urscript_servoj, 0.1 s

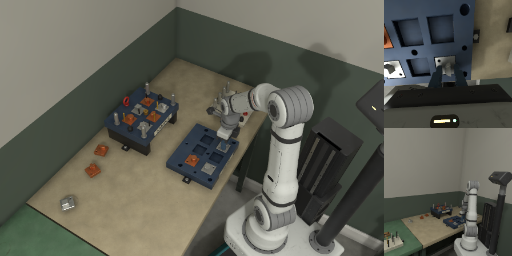R joints 107 7 130 0 42 -39, -48 -350 52, 0 0 -100, -93 -38 0, 26. Torso joints 422. Base. Camera 651 253 1142, -44 -51 -74, -79 61 4
servoj([1.8682, 0.1306, 2.2736, -0.0020, 0.7363, -0.6836])
rq_move(195)
set_torso([0.422])
set_base([0.000, 0.000, 0.0000])

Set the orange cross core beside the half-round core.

servoj([1.8684, 0.1214, 2.2683, -0.0020, 0.7509, -0.6840])
set_base([0.000, 0.000, 0.0003])
